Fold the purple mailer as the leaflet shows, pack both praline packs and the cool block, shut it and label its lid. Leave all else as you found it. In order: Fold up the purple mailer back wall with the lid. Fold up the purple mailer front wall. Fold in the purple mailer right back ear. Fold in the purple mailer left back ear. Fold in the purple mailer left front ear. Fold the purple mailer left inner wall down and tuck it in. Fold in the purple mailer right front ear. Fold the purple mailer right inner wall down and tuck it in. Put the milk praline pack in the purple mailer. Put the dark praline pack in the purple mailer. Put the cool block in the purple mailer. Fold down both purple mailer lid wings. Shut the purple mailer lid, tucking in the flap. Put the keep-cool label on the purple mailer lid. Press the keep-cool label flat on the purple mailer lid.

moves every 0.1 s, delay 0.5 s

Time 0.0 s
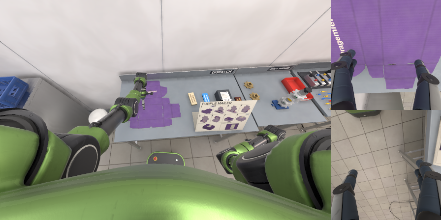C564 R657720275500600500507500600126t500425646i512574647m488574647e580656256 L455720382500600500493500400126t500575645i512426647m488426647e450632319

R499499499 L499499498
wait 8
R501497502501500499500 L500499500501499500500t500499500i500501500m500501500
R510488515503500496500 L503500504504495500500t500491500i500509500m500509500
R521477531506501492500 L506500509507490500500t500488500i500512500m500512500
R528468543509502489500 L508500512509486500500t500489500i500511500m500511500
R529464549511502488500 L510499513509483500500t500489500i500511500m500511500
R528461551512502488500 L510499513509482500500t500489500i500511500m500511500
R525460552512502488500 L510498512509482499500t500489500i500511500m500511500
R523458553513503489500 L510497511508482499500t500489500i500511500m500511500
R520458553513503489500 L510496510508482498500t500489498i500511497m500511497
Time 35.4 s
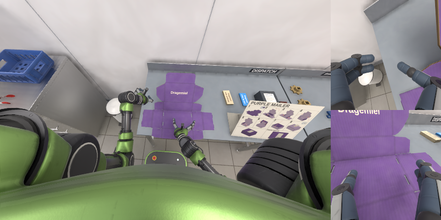C564 R534696324530544584595484474126t500425645i512574647m488573647e586647207 L463682375505563578581543461045t500532629i512470630m488469631e445660255

hold
hold
L500500499
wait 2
R499498500 L500498499
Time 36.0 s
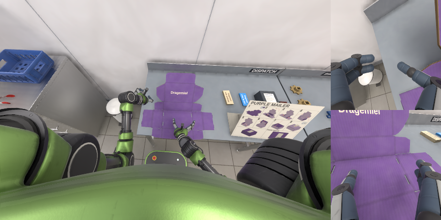C564 R534696323530544584595484474126t500425645i512574647m488573647e586647207 L463682375505563578581543461045t500532629i512470630m488469631e445660255

R499493500e500493500 L500492499e500493501
R499485500e500485500 L500484499e500484501
R500476499e500476500 L500475500e500476501
R500468499e501472499 L500468499e500473502
R500467499e501471499 L500467499e500472502
R500469499e500472499 L500469499e500472501
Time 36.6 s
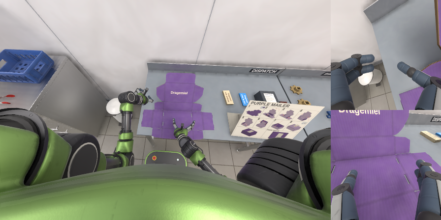C564 R534696323530544584595484474126t500425645i512574647m488573647e587646207 L463682375505563578581543461045t500532629i512470630m488469631e445660255

R500470499e500472499 L500470499e500472501
R500472499e500472500 L500472499e500472501
R500472499e500472500 L500472499e500472501
R500473499e500472500 L500473499e500472500
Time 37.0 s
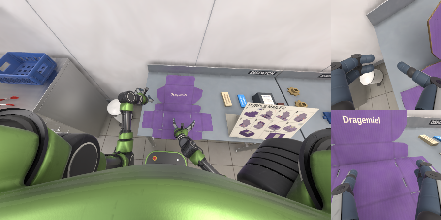C564 R534695323530544584595484474126t500425645i512574647m488573647e587648207 L463681375505563578581543461045t500532629i512470630m488469631e445661255

R500472499e500472500 L500472499e500472501
R500473499e500472500 L499473499e500472500
R500478499e499473501 L499478499e500472499
hold
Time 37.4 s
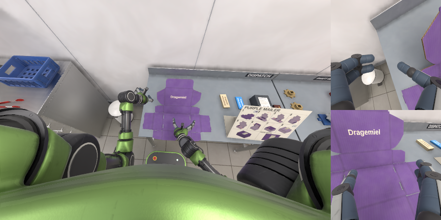C564 R534695323530544584595484474126t500425645i512574647m488573647e587647207 L463680375505563578581543460045t500532629i512470630m488469631e445661256

L500494499
hold
hold
hold
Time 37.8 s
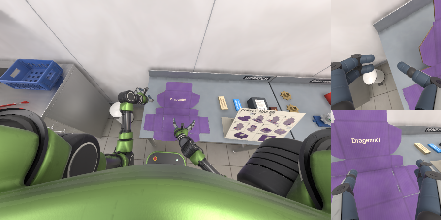C564 R534695323530544584595484474126t500425645i512574647m488573647e587647207 L463681375505563578581543460045t500532629i512470630m488469631e445661256

B494496500
B482487499
B469478499
B459471499
B454468499
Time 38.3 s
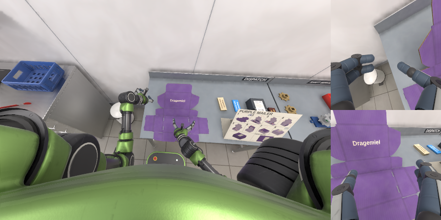C564 R534696323530544584595484474126t500425645i512574647m488573647e587646207 L463682375505563578581543461045t500532629i512470630m488469631e445660255

B455468499
B462473499
B473481499
B487491499
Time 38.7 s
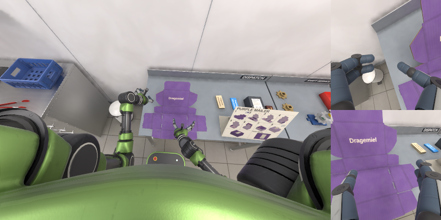C564 R535696321530545584595483474126t500425645i512574647m488573647e588646206 L464683373505563577582542460045t500532629i512470630m488469631e446660254

hold
hold
hold
hold
